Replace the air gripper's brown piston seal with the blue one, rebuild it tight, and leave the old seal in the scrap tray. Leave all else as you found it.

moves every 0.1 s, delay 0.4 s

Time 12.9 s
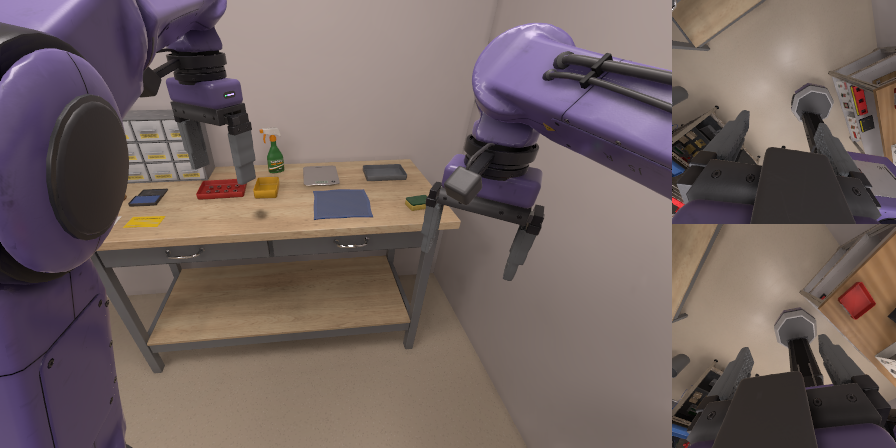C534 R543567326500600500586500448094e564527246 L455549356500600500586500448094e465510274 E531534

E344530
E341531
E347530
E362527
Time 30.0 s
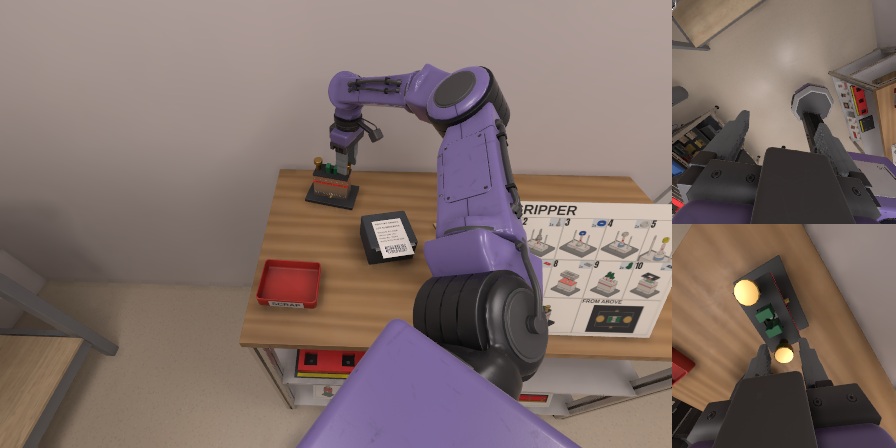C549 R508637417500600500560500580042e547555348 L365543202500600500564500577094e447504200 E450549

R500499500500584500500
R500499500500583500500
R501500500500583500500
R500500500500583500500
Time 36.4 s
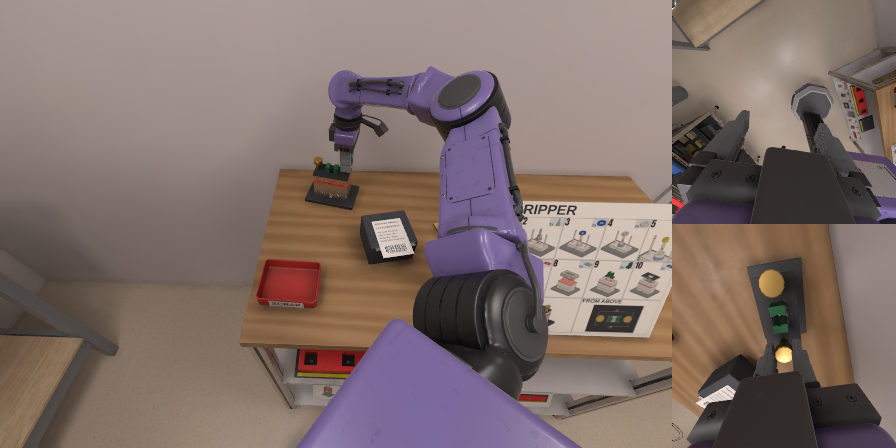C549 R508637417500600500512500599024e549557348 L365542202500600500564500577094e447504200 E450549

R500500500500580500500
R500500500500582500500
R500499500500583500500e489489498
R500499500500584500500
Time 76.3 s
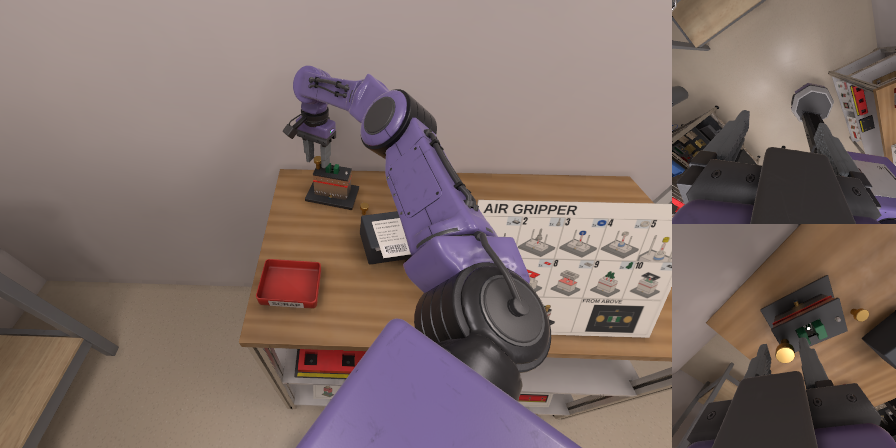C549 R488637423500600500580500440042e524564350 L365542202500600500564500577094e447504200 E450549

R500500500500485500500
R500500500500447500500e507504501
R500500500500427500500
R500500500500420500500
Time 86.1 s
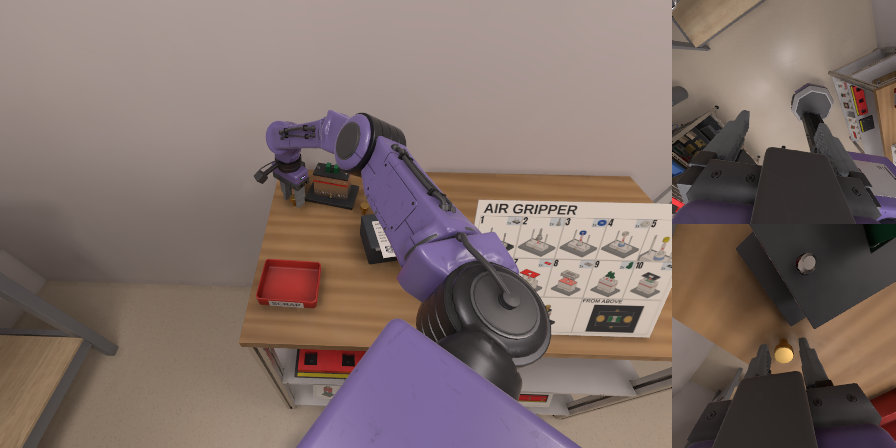C549 R469662409500600500578500437042e514571348 L365542202500600500564500577094e447503200 E450549

R501459501500515500500
R504449501500529500526
R513445504500540500500
R525448508500545500500
R539460514500548500500e526473500
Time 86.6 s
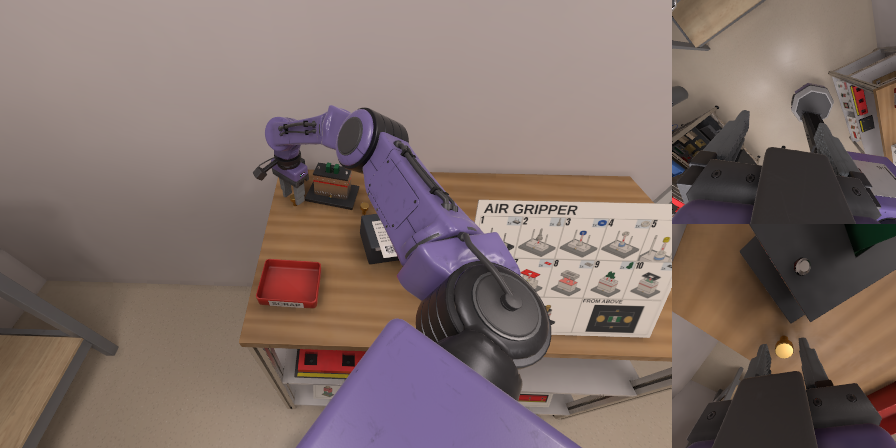C549 R469658409500600500577500436042e515569348 L365542202500600500564500577094e447503199 E450549

R550472518499548500500e529482501
R556483521499549500500e528490502
R557489521499547500500e524493502
R549492518500540499500e520497502
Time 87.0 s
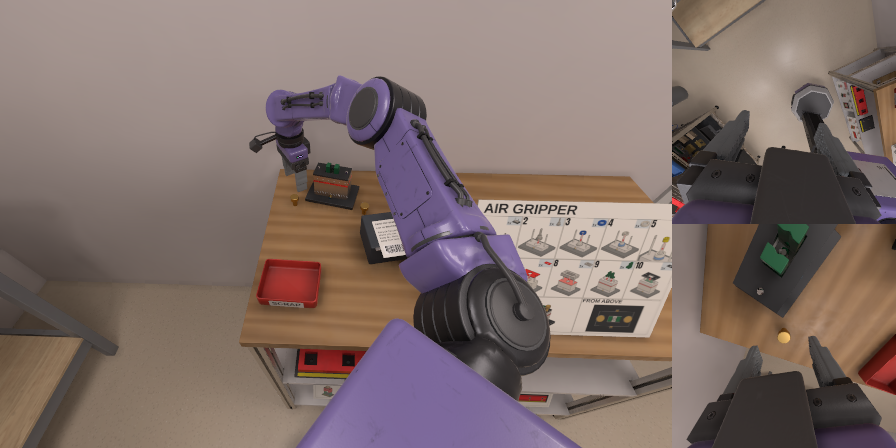C549 R474642411500600501545501411068e519558347 L365542202500600500564500577094e448504200 E450549

R537495514500530499500e515499501
R523496508500518499500e509500501
hold
hold
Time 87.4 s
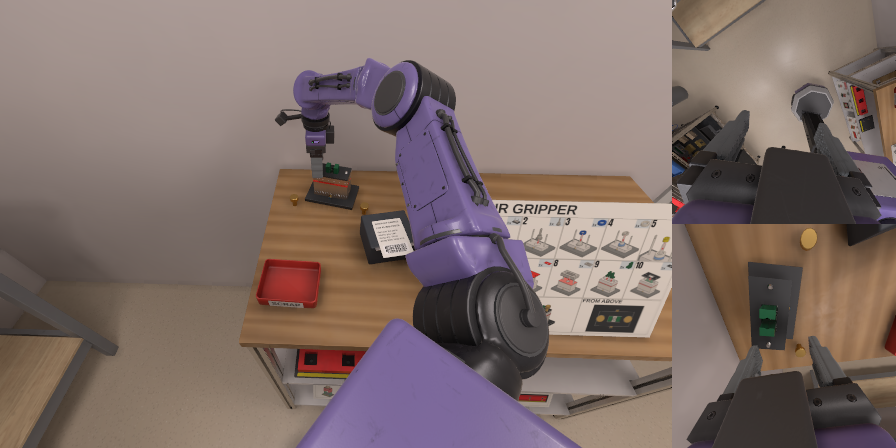C549 R490636417500600500495500400068e527553347 L365542202500600500564500577094e447504199 E450549

R501500501500501500500
R500500500
hold
hold
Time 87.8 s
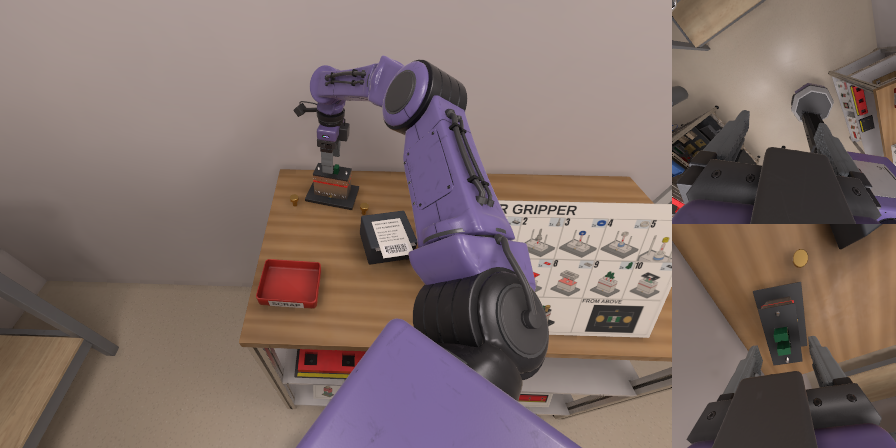C549 R498635420500600500475500403068e531553348 L365542202500600500564500577094e447504200 E450549

hold
R500512500
R500522500
R500526500
R500520501
R500513500
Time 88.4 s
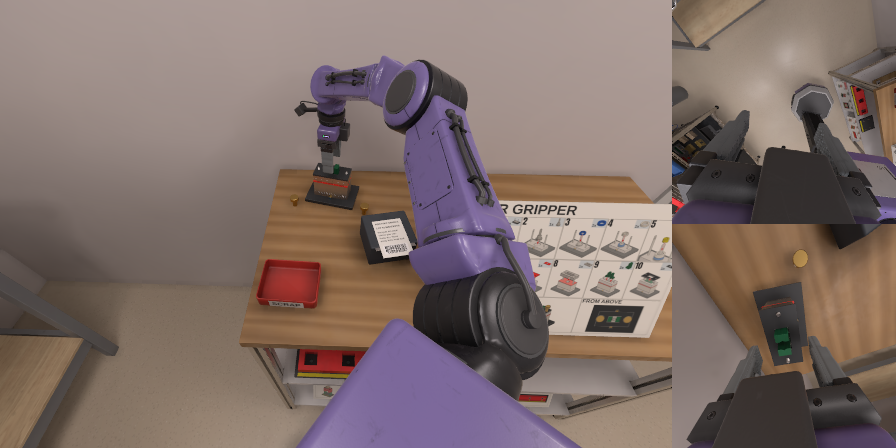C549 R498635420500600500474500403068e531553348 L365542202500600500564500577094e447504200 E450549

hold
R500503499
hold
hold
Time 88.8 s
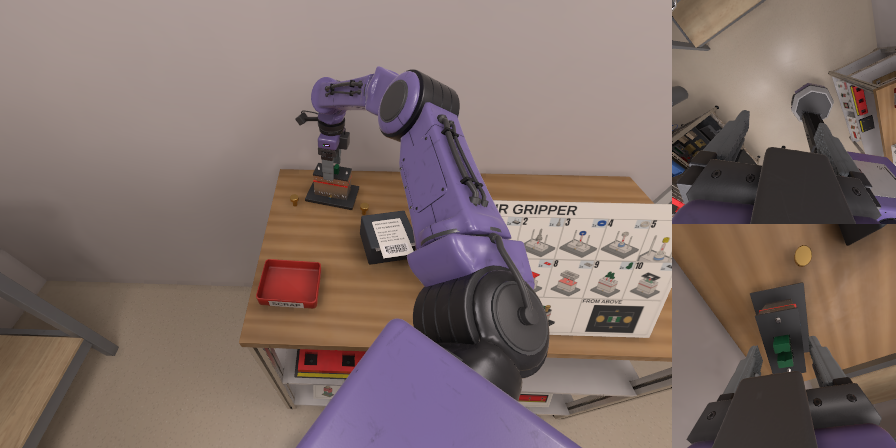C549 R498642420500600500474500403068e530556349 L365542202500600500564500577094e447504200 E450549

R500500500500500500476
hold
hold
hold
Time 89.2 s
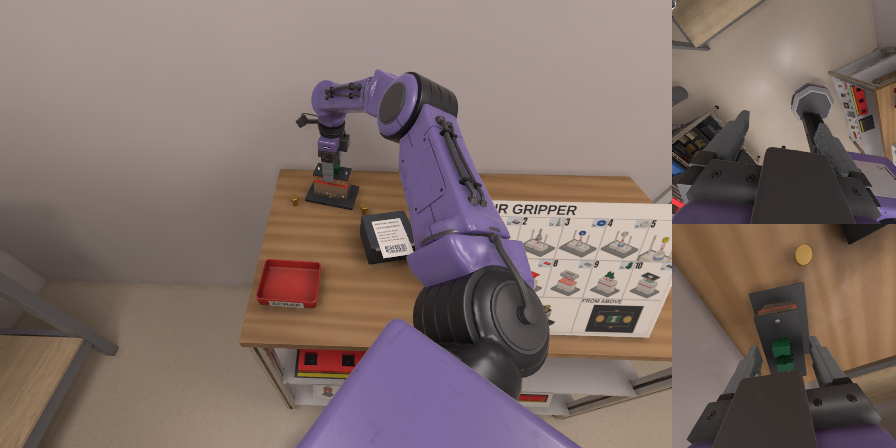C549 R498644420500600500474500403068e530557349 L365542202500600500564500577094e447504200 E450549

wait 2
R500481500
R499465497
R496461483
R492472466
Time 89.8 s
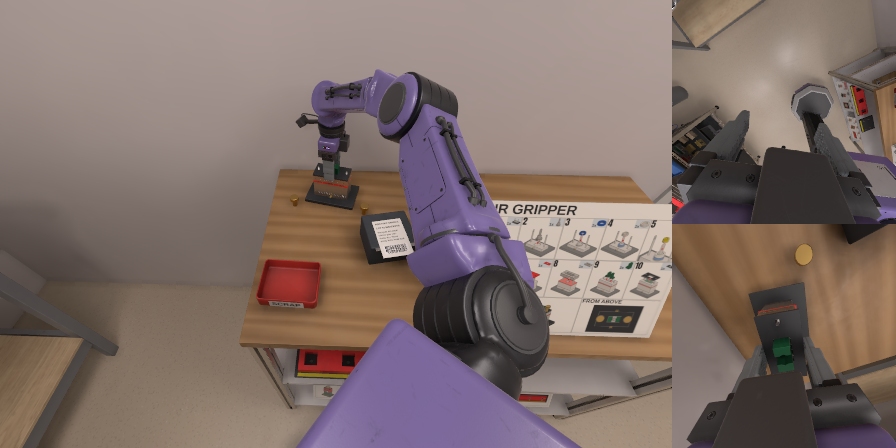C549 R498644420500600500474500403053e530557349 L365542202500600500564500577094e447504200 E450549

R488493450e509458484
R486513443e496461482
R487532444e482471484
R489545450e476485490
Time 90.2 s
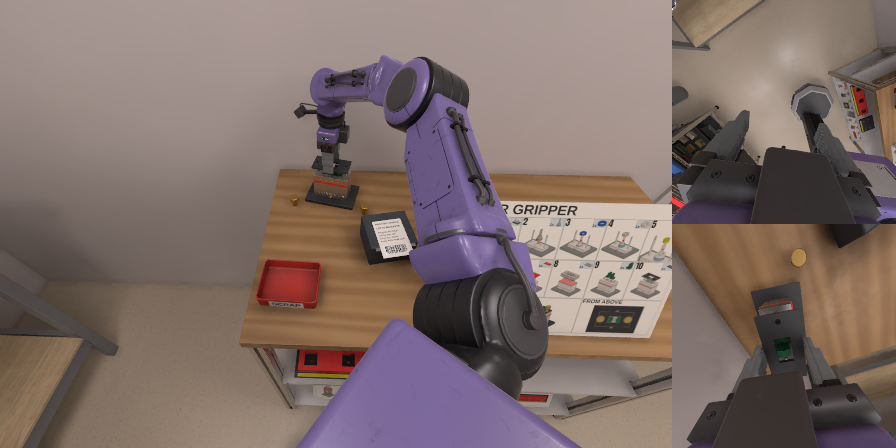C549 R497635418500600500474500403053e532552347 L365542202500600500564500577094e447503199 E450549

R493556463e477503499
R496561476e480519507
R499555487e485525510
R500543494e490523509
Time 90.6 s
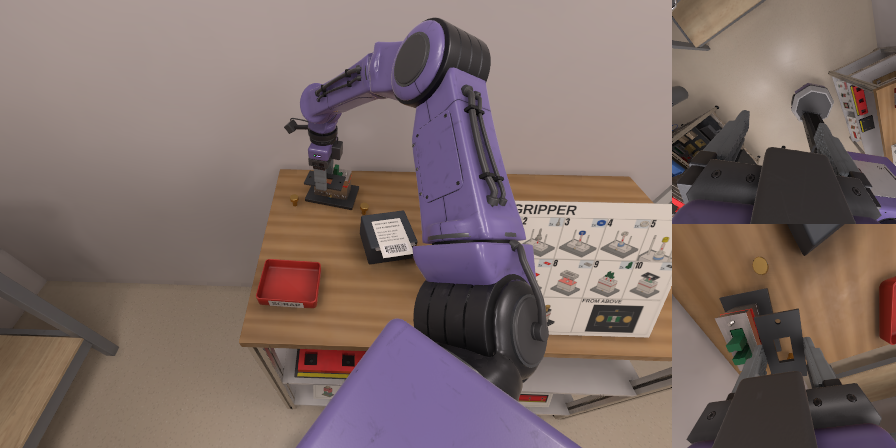C549 R493639401500600500474500403053e532539343 L365542202500600500564500577094e447503200 E450549

R500526498e495515506
R500513499
hold
hold
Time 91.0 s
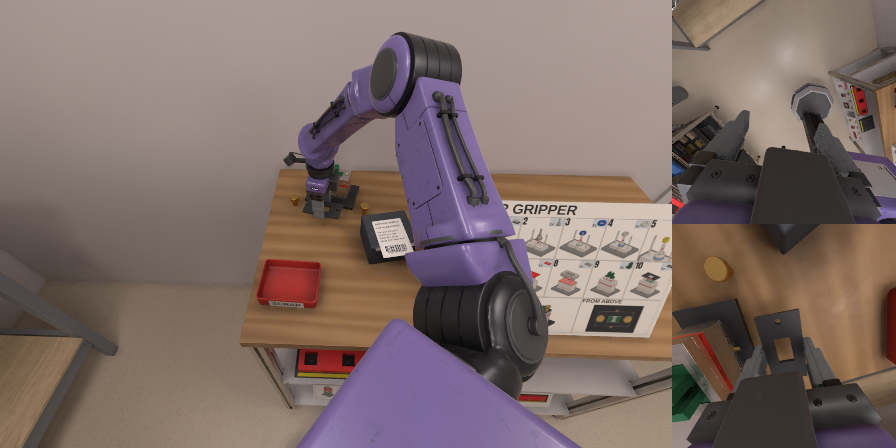C549 R491657393500600500474500403053e525542343 L365542202500600500564500577094e447503200 E450549

hold
hold
R499508500
R499514500
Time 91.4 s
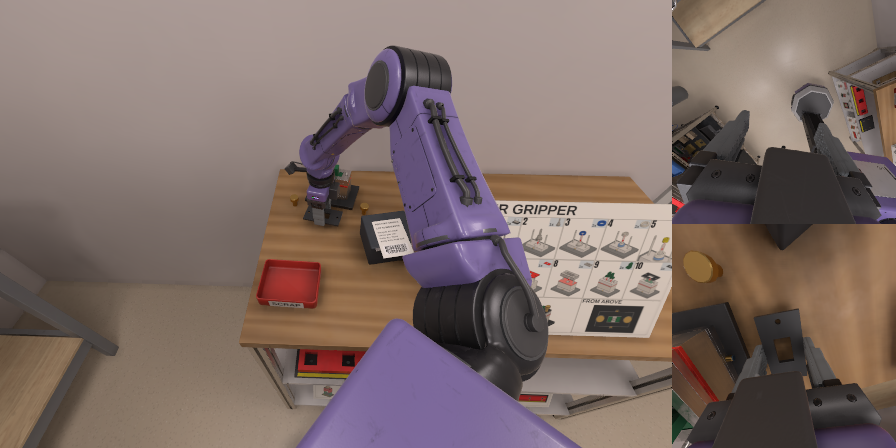C549 R491662393500600500474500403053e524546345 L365543202500600500564500577094e447504200 E450549

R499516500
R499512500
R500508500
R500506500500500500515
hold
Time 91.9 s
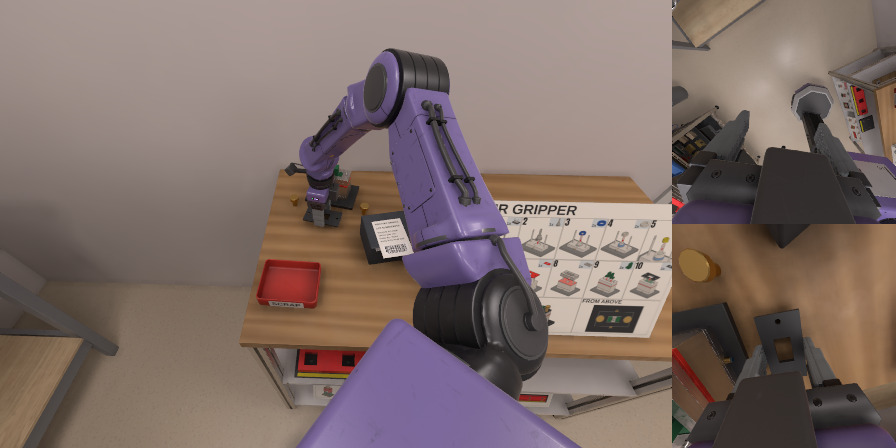C549 R491663393500600500474500403053e523548345 L365542202500600500564500577094e447504200 E450549

hold
R500501500 B500500500
hold
hold
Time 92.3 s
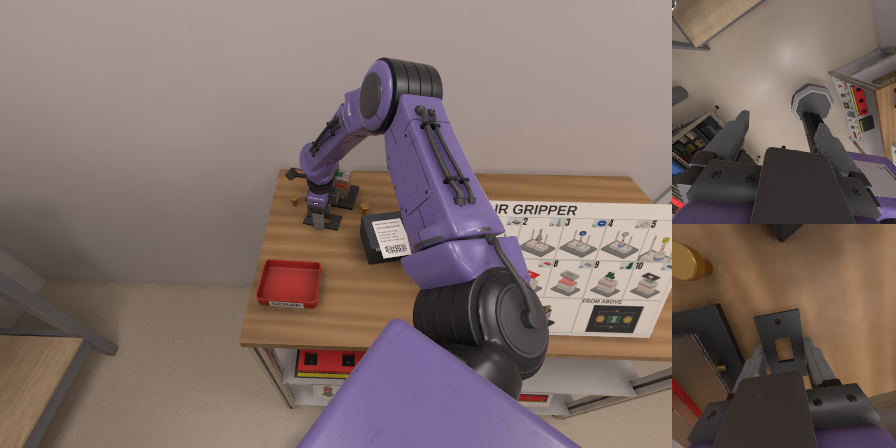C549 R491667393500600500474500403059e522550346 L365542202500600500564500577094e447504200 E450549

hold
R500500500
R500498500
R500493500
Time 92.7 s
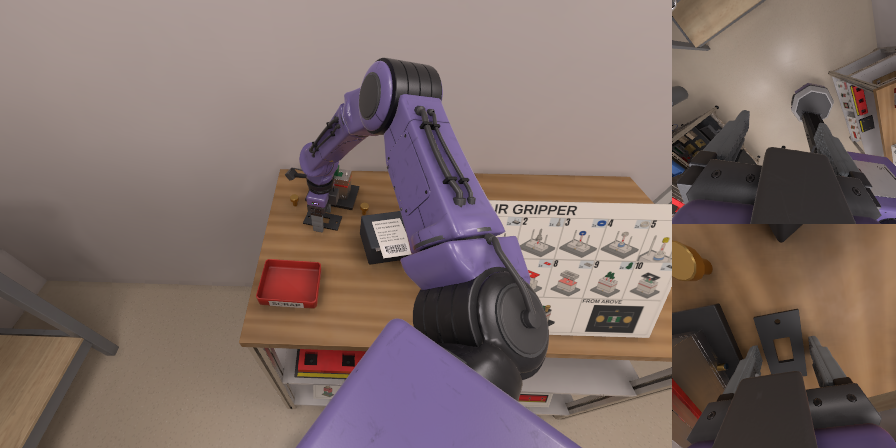C549 R491667393500600500474500403068e522550346 L365543202500600500564500577094e447503200 E450549

R500482500
R500464500
R500449500
R500439500e515463484
R502437504500500500494e517466484
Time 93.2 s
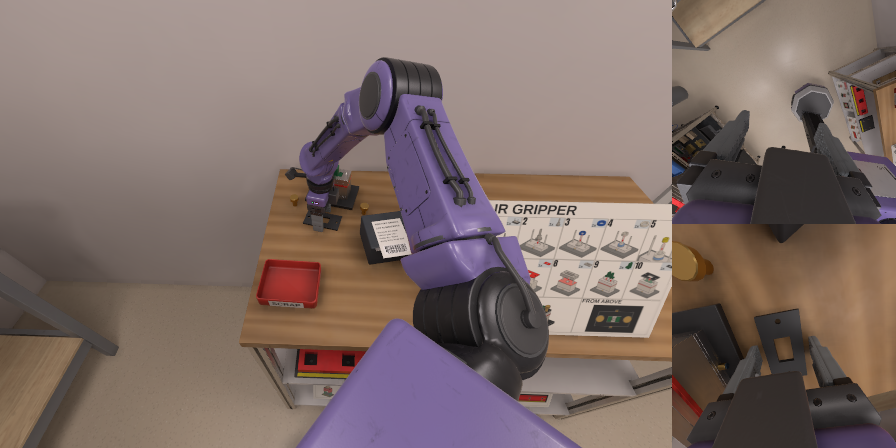C549 R491666393500600500474500403068e522550346 L365543202500600500564500577094e447504200 E450549

R504438513e517474488
R507446525e514486494
R511458539e510503503
R514472550
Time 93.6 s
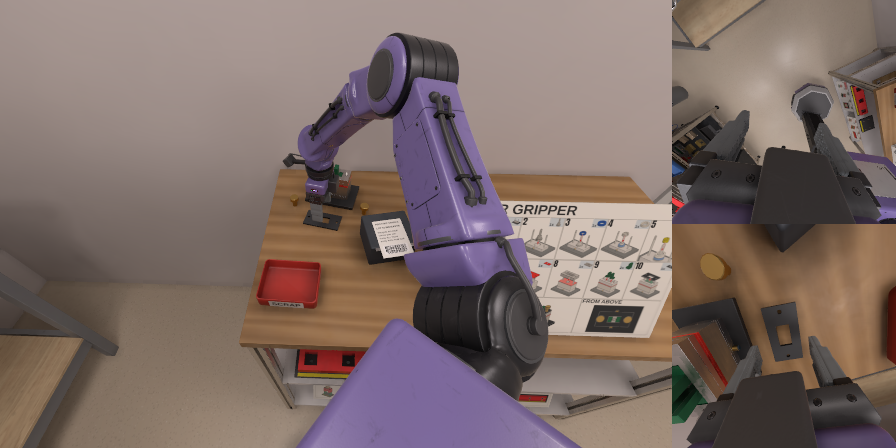C549 R491653393500600500474500403068e525541342 L365543202500600500564500577094e447504200 E450549

R517486557
R516497556
R513507543
R509511528
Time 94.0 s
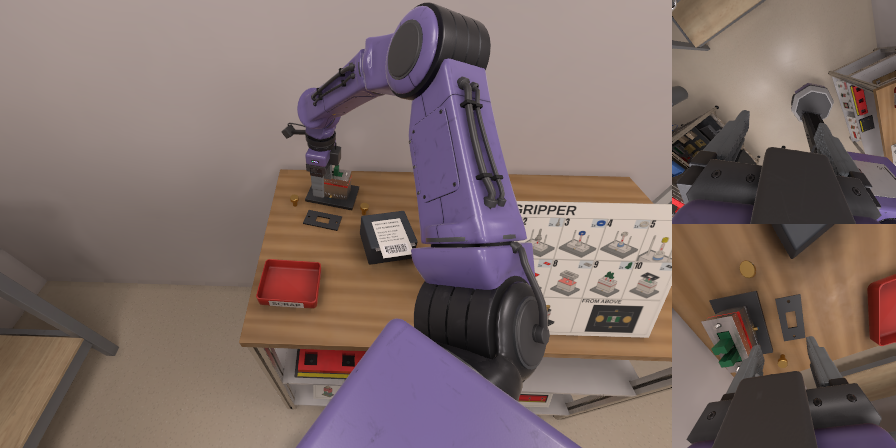C549 R492636400500600500474500403062e530535340 L365543202500600500564500577094e447504200 E450549

R505510514
R502505506
hold
hold
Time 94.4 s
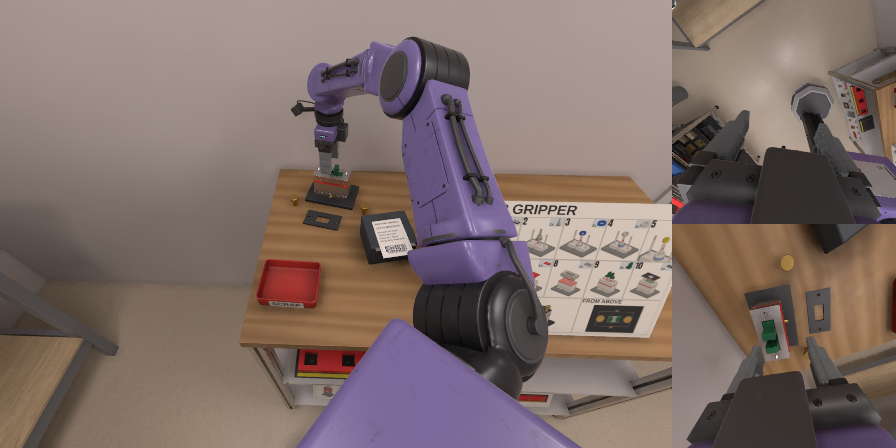C549 R497633416500600499474499403062e528546345 L365542202500600500564500577094e447503199 E450549

hold
hold
hold
hold
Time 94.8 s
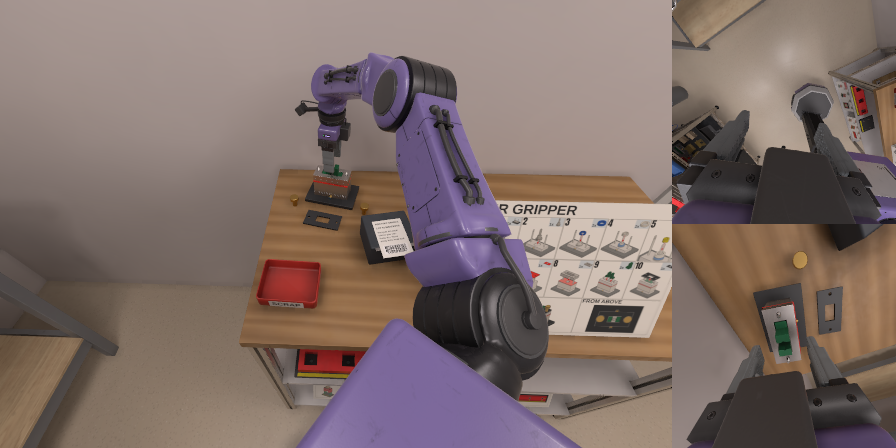C549 R498635420500600500474500403062e527550347 L365542202500600500564500577094e447504200 E450549

R500520500
R500538500
R500542500
R500532500
R500518500
hold
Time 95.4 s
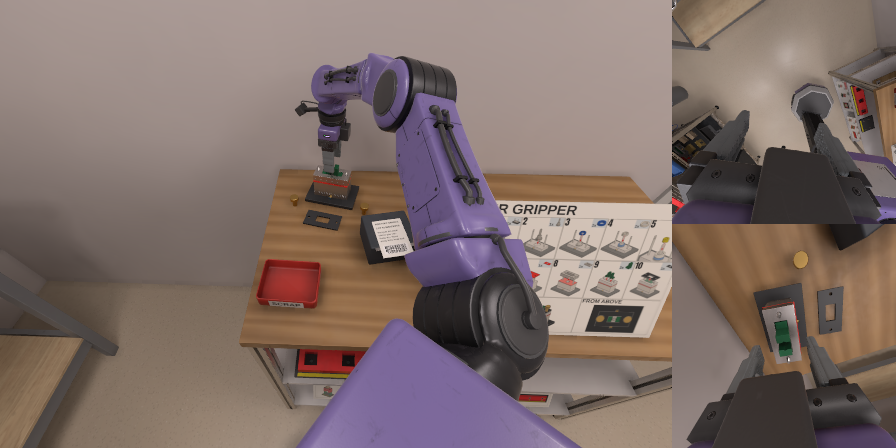C549 R498636420500600500474500403062e527551347 L365542202500600500564500577094e447504200 E450549

hold
hold
hold
R500500501500500500476
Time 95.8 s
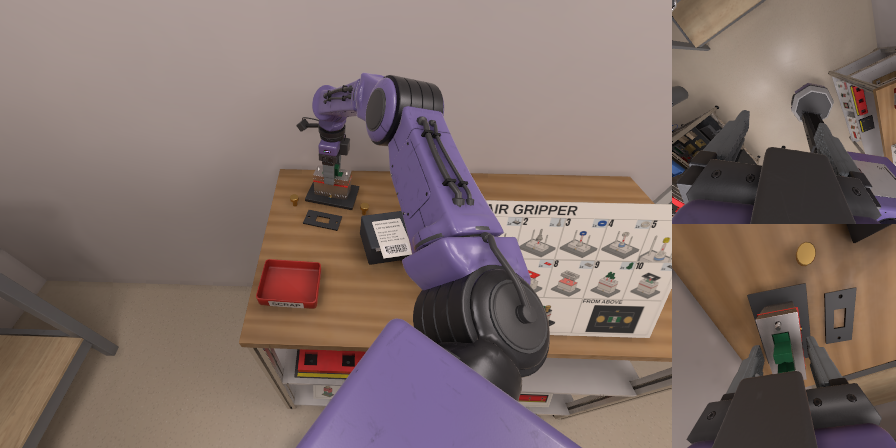C549 R498647420500600500474500403062e525557348 L365542202500600500564500577094e447503199 E450549

hold
hold
hold
hold
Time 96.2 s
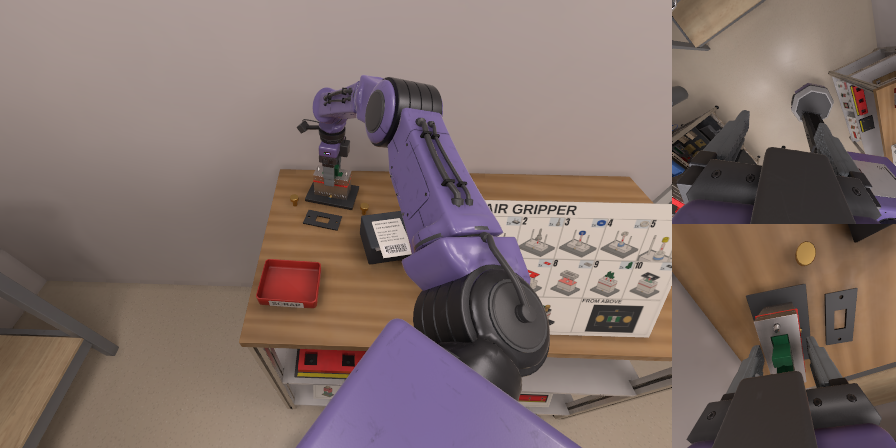C549 R498648420500600500474500403062e525557349 L365542202500600500564500577094e447504200 E450549

hold
R500476500
R499456497e510473494
R495453484
R492469469
R488494454
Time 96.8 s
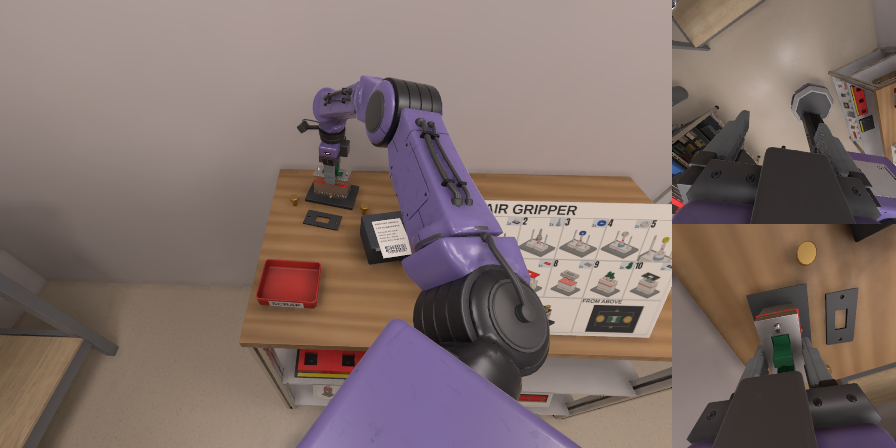C549 R498648420500600500474500403048e525558348 L365542202500600500564500577094e447504200 E450549

R486514447
R486527445
R486533444e494482490
R486536444e486486490
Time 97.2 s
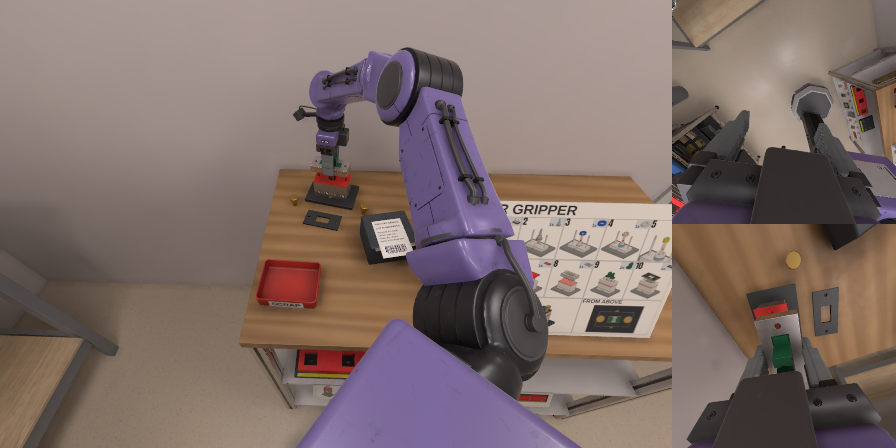C549 R497636415500600500474500403048e528548346 L365542202500600500564500577094e447504200 E450549

R485536443e478489490
R485536443e472492489
R486535445e467495488
R489530454e470498490
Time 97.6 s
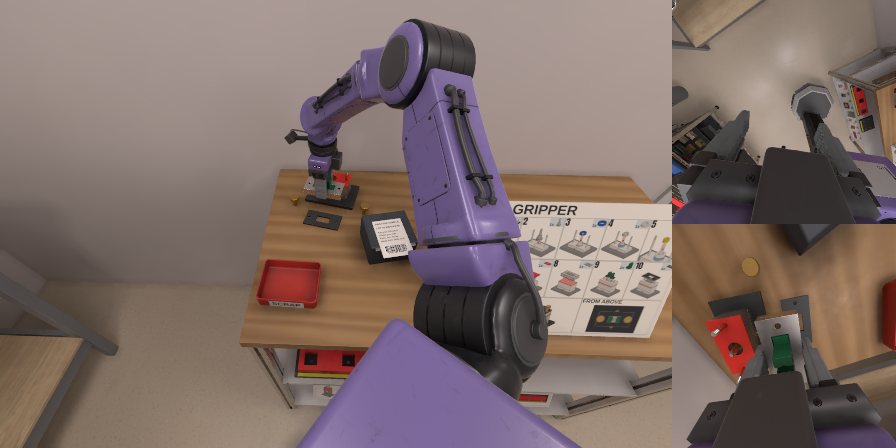C549 R492645398500600500474500403048e527539341 L365542202500600500564500577094e447504199 E450549

R492522465
R495513479
R498506489
hold
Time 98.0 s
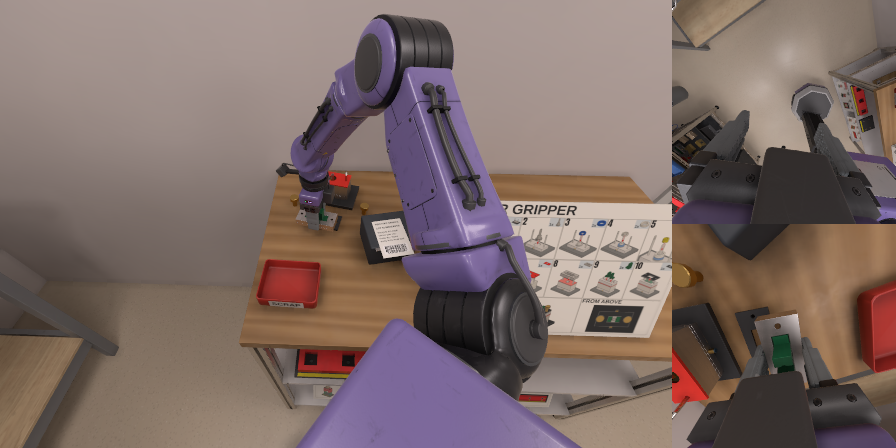C549 R488656381500600500474500403048e520536338 L365543202500600500564500577094e447503200 E450549

hold
hold
hold
R500506499
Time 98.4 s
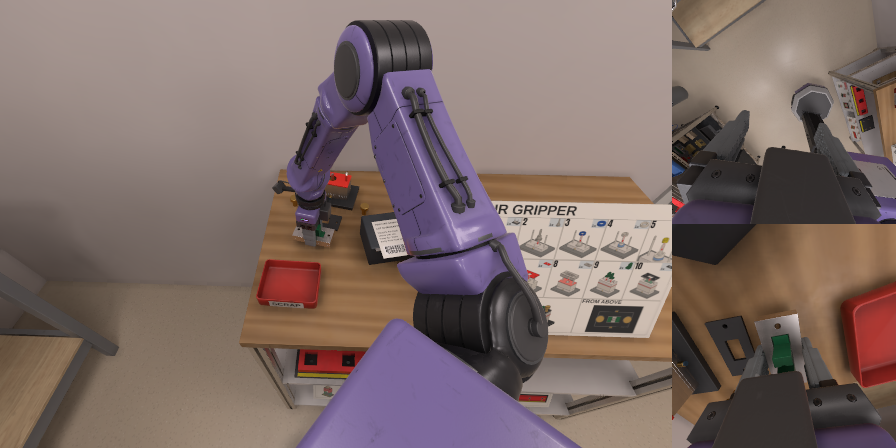C549 R486661374500600500474500403048e514536336 L365543202500600500564500577094e447504200 E450549

R501513499
R501515499
R500512500
R500507500
R500504500500500500515
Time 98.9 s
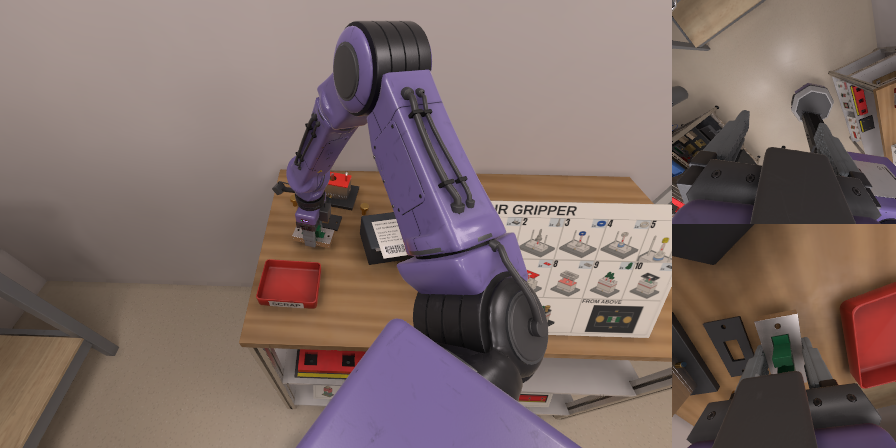C549 R486662374500600500474500403048e513536337 L365543202500600500564500577094e447504200 E450549

R501502499500500500514
R500500500
hold
hold
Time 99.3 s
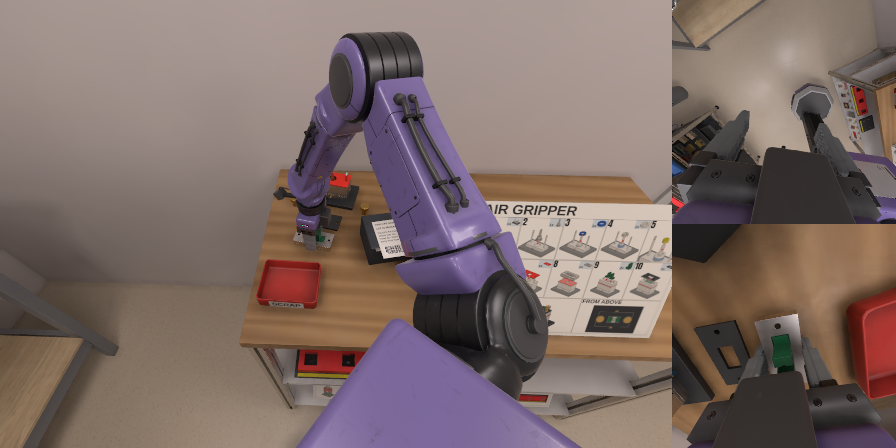C549 R486666374500600500474500403048e512539338 L365543202500600500564500577094e448503199 E450549

hold
hold
hold
R501488499
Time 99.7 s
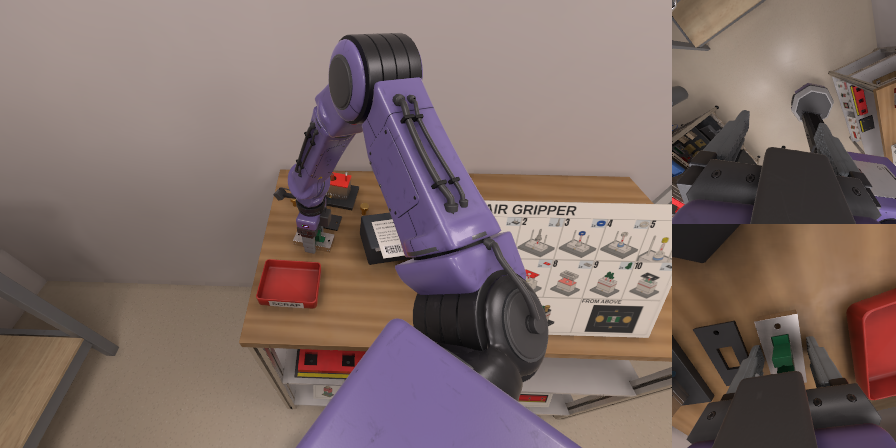C549 R486666374500600500474500403062e512540338 L365543202500600500564500577094e447504200 E450549

R501476501
R503463511
R506456522500500500506e520480494
R510458536e524489500
R513464547e524499506
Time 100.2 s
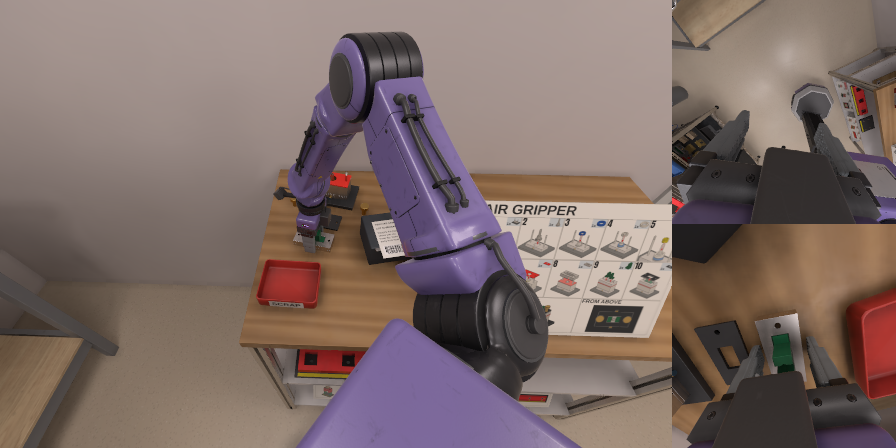C549 R486665374500600500474500403062e512540338 L365543202500600500564500577094e448504200 E450549

R515471554e520509511
R516475558e517515514
R516476559e514519515
R516476559
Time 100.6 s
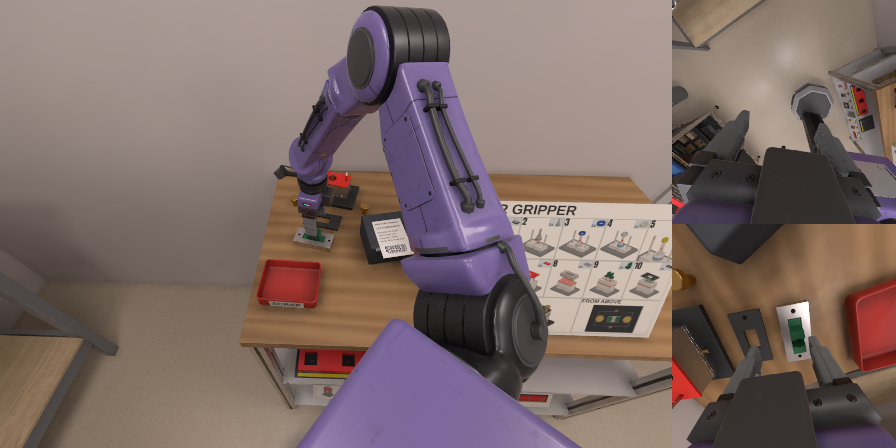C549 R488652381500600500474500403068e517533336 L365543202500600500564500577094e448503200 E450549

R516476559
R516477557
R514481548
R511485537
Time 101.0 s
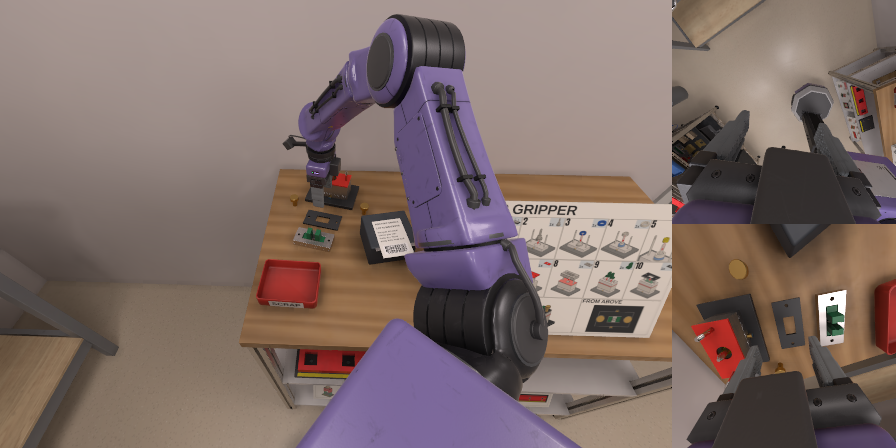C549 R492644399500600499474499403068e523537339 L365542202500600500564500577094e447504200 E450549

R507491522
R503495511
hold
hold
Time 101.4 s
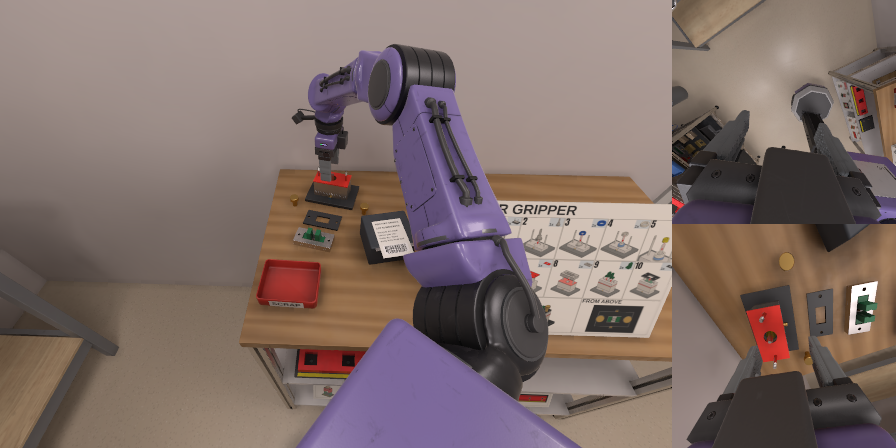C549 R497637416500600499474499403068e525546344 L365542202500600500564500577094e447503200 E450549

hold
hold
hold
R500523500
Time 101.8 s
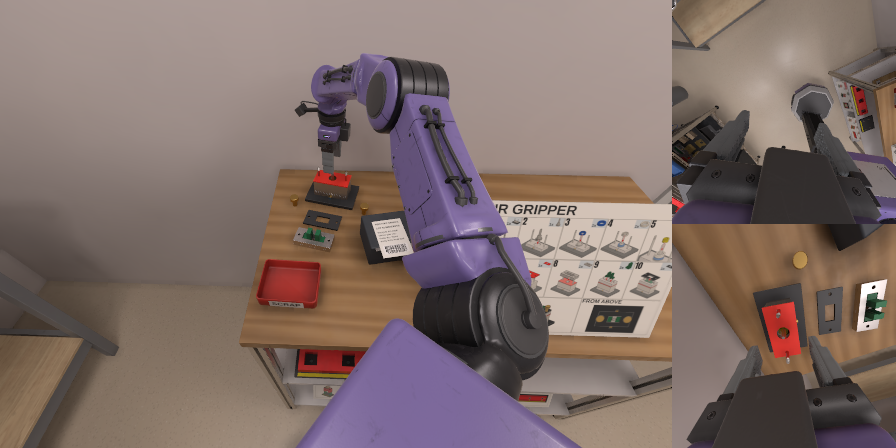C549 R498635420500600500474500403068e524550346 L365543202500600500564500577094e447504200 E450549

R500544500
R501548500
R501535501
R500519501
R500508500
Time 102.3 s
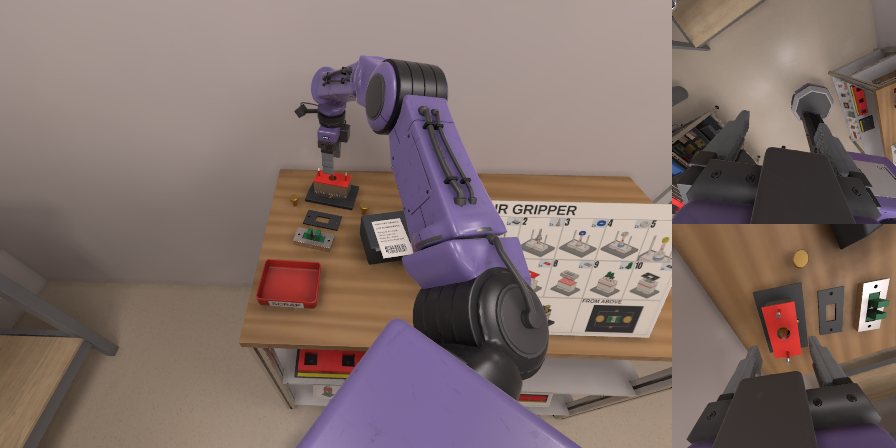C549 R498638420500600500474500403068e524550346 L365543202500600500564500577094e447504200 E450549

R500503499
hold
hold
hold
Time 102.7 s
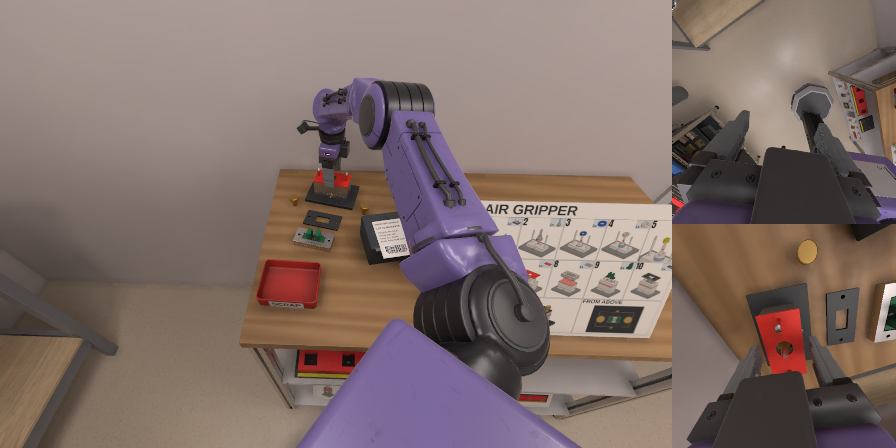C549 R498649420500600499474499403068e522558348 L365542202500600500564500577094e447503199 E450549

R500500500500500500476
hold
hold
hold
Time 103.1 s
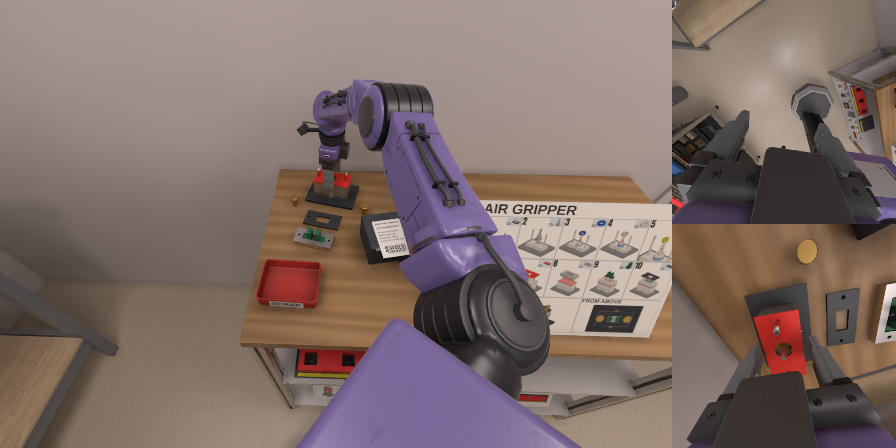C549 R498650420500600500474500403068e522558348 L365543202500600500564500577094e447504200 E450549

hold
hold
R500487500
R500473500
R500461500
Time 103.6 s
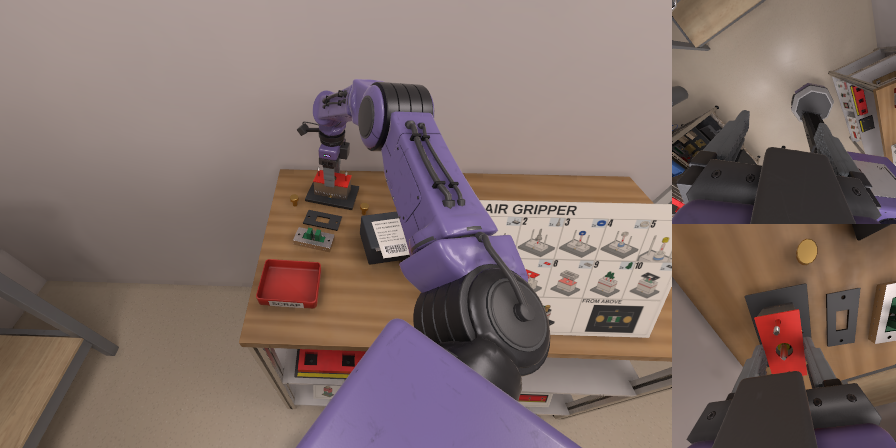C549 R498650420500600500474500403053e522558348 L365543202500600500564500577094e447504200 E450549

R503458500
R518462502e518478495
R535471504
R552487506
R562502507
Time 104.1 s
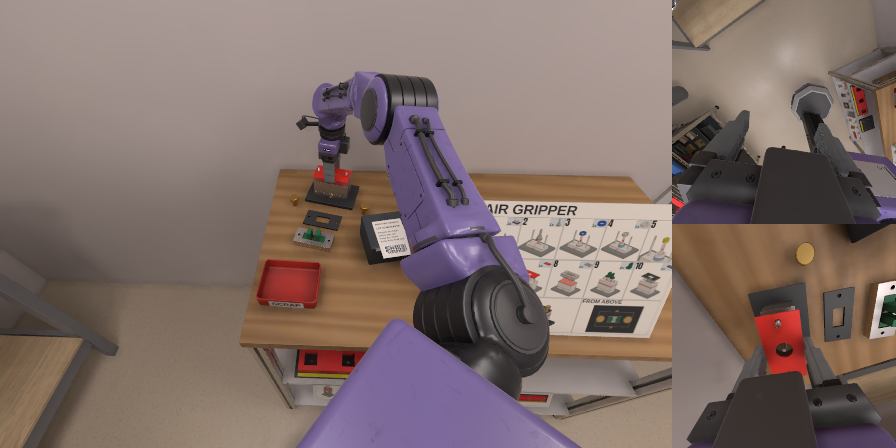C549 R498644420500600500474500403053e523554347 L365542202500600500564500577094e447503200 E450549

R567514507
R567520508
R563528508
R556538507
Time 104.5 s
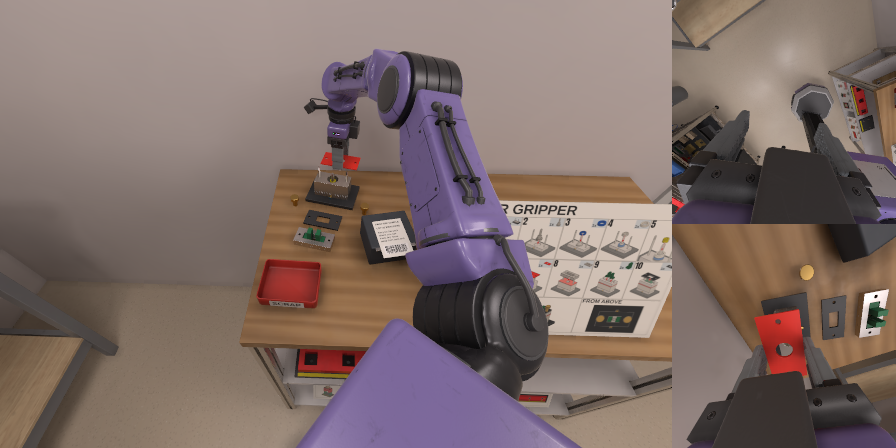C549 R506634421500600500474500403053e530548346 L365543202500600500564500577094e448504200 E450549

R543550504
R529558503
R515554502
R507543501
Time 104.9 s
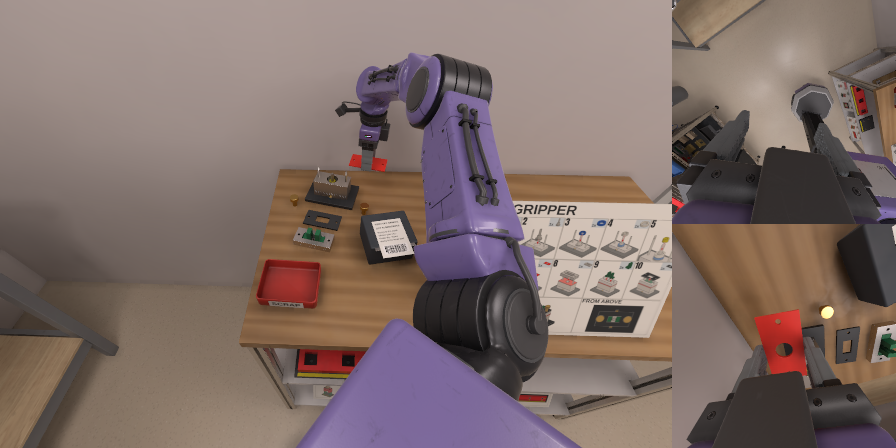C549 R526639423500600500474499403053e539551347 L365542202500600500564500577094e447504200 E450549

R502526500
R500513500
hold
hold
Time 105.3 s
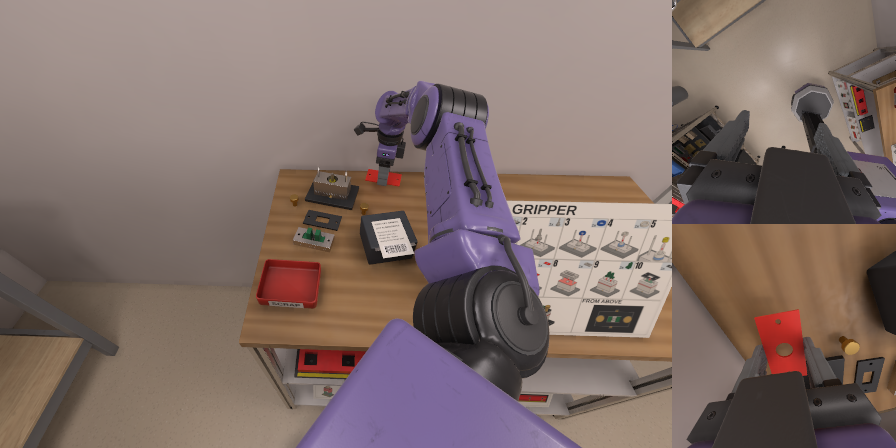C549 R538655425500600499474499403053e542562350 L365542202500600500564500577094e447503200 E450549

hold
hold
R500507500
R500514500
